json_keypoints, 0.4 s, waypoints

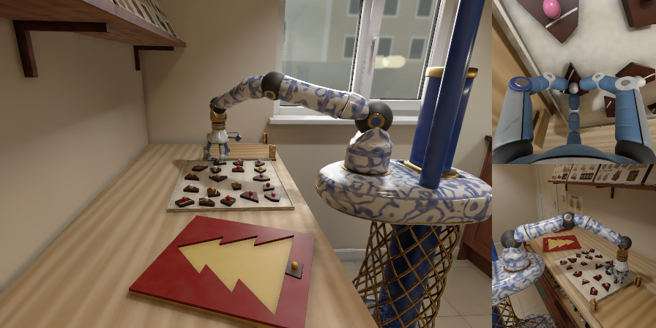R 567 -352 20, 0 1 -100, 69 73 1, 20, tips 0 -18 132, 16 9 133, -15 9 132. Base. Camera 525 908 435, -6 -95 -32, -100 6 2
{"arm": {"points": [566.2, -353.1, 140.2, 553.0, -366.4, 20.0, 580.5, -337.4, 20.4], "thumb": [0.0, -18.3, 132.2], "index": [15.6, 8.9, 132.7], "middle": [-15.2, 9.0, 132.5]}, "base": [0.0, 0.0, 0.000]}

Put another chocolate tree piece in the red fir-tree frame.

{"arm": {"points": [566.5, -352.7, 140.3, 556.9, -362.4, 20.2, 577.4, -340.7, 20.5], "thumb": [0.0, -13.3, 132.2], "index": [11.6, 5.9, 132.7], "middle": [-11.2, 6.0, 132.4]}, "base": [-0.1, -0.1, 0.000]}
